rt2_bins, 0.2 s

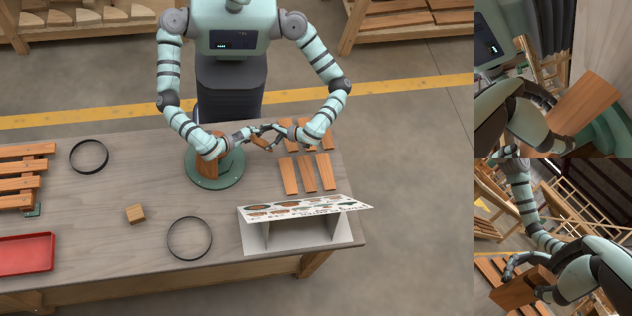R 500 66 1012, -24 55 -80, -34 72 60, 29, tips 13 19 104, 17 60 105, 4 60 105. L 481 111 949, 35 -76 -54, 91 41 0, 50, tips 12 -7 104, 17 -70 105, 3 -70 105. Base. Camera 1271 -78 2381, -45 5 -89, 3 100 4

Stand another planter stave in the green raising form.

0 128 128 127 128 128 128 168 128 129 128 128 128 128 128 127 128 128 128 128 128 128 128 142 128 128 128 128 128 128 128 128 128 128 128 128
